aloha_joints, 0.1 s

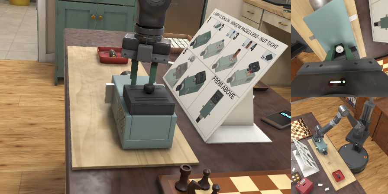R joints 33 45 79 0 56 104, 476 -352 118, 0 0 -100, 67 -74 0, 31. Torso joints 422. Base. Camera -54 -907 443, 64 65 -42, 74 -66 12
[0.582, 0.781, 1.376, 0.001, 0.982, 1.821, 0.28, 0.422, 0.000, 0.000, 0.000]

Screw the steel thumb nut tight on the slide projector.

[0.581, 0.750, 1.365, 0.001, 1.024, 1.823, 0.34, 0.422, 0.000, 0.000, 0.000]
